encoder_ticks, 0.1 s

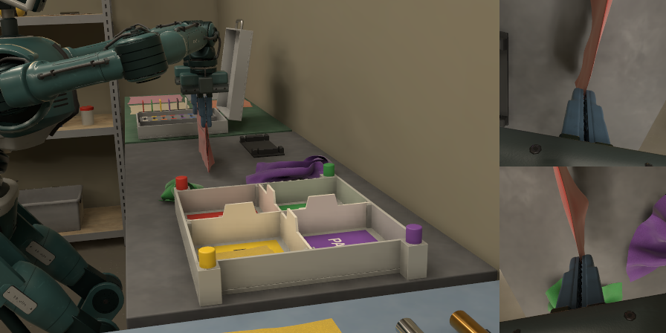R joints 102 28 -91 93 101 -94 -25, 471 -93 141, 0 2 -100, 100 0 0, 2. L joints 101 29 -89 93 100 -96 -26, 471 100 142, -1 0 -100, -100 0 1, 2. Torso joints 307. Base. Camera 310 -1528 401, 18 95 -25, 98 -19 -4
3212,2370,1015,3103,3202,984,1758,2,3200,2375,1032,3102,3191,956,1757,2,307,0,0,2048

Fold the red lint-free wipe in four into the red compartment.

3213,2368,1015,3103,3202,983,1760,3,3200,2377,1032,3104,3191,956,1758,0,307,1,-19,2048
